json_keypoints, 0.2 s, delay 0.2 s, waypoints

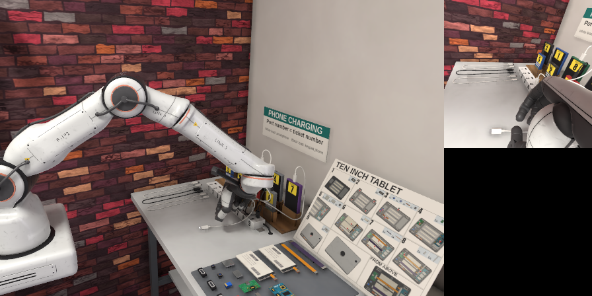R 645 -10 60, -31 27 -91, 56 83 5, 2, tips 25 50 155, 26 84 157, 9 62 106, -14 57 94, -30 55 85. Base. Camera 134 -944 662, 46 83 -32, 88 -48 3
{"arm": {"points": [683.0, -41.9, 169.7, 639.2, -19.0, 59.8, 651.4, -1.0, 60.8], "thumb": [24.5, 49.6, 154.7], "index": [25.7, 83.7, 157.0], "middle": [8.9, 61.6, 105.6], "ring": [-13.9, 56.8, 94.2], "little": [-30.0, 55.4, 84.8]}, "base": [0.0, 0.0, 0.000]}

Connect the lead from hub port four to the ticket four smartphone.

{"arm": {"points": [683.1, -41.1, 159.2, 635.5, -21.5, 50.3, 647.9, -3.6, 50.3], "thumb": [24.6, 49.6, 154.8], "index": [25.6, 84.0, 157.2], "middle": [8.8, 61.5, 105.6], "ring": [-13.9, 57.3, 94.0], "little": [-30.4, 55.5, 84.7]}, "base": [0.2, -0.3, 0.000]}
